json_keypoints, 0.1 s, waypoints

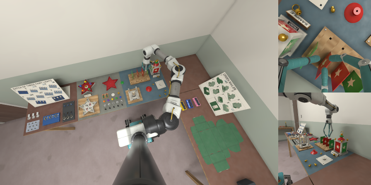R 665 -287 173, -2 0 -100, -14 99 1, 25, tips 0 -19 200, 16 9 200, -17 10 200. Base. Camera 39 -25 1144, 35 -10 -93, -28 -96 0
{"arm": {"points": [667.4, -287.5, 293.0, 668.6, -309.2, 172.9, 662.2, -264.9, 173.1], "thumb": [0.0, -18.7, 199.8], "index": [15.9, 9.0, 199.7], "middle": [-16.8, 9.6, 199.8]}, "base": [0.0, 0.0, 0.000]}

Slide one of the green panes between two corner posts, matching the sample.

{"arm": {"points": [697.5, -317.9, 280.2, 697.4, -340.1, 160.2, 697.5, -295.5, 160.2], "thumb": [0.0, -18.2, 199.4], "index": [15.8, 8.8, 199.3], "middle": [-16.7, 9.5, 199.8]}}
